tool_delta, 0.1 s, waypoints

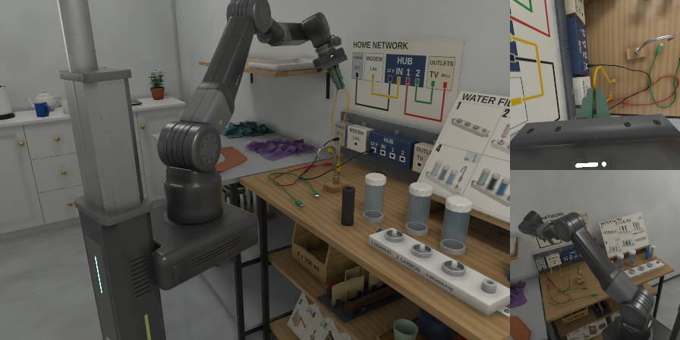R 299 204 1488, 38 92 -14, -85 28 -45, 3. Base. Camera 1344, -1 33 94, 100 3 0

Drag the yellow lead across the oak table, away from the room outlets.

R475580570500499499497 B500500500
